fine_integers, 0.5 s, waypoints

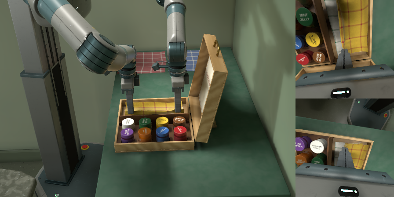R 372 -213 853, 0 0 -100, -23 97 0, 2. L 564 -171 853, 0 0 -100, -23 97 0, 2. Base. Camera 811 -1515 1751, -23 82 -52, 97 24 -5
37205,-21331,85322,3560,-31182,-30,167,56355,-17058,85271,-3567,31207,-8,203,0,0,0

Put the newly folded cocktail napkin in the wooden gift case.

37566,-22644,83568,3557,-31188,-24,0,56682,-18488,83543,-3552,31182,-34,502,3,6,-1
